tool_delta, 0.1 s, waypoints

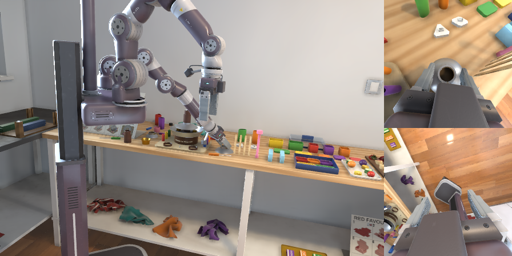R 68 201 966, 0 100 0, -35 0 -94, 94. L 215 498 1573, 61 71 36, 49 1 -87, 64. Base. Camera 1337, 1 25 97, 100 -6 0

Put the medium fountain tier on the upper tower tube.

R499500500 L500500500500500500473 B500500500
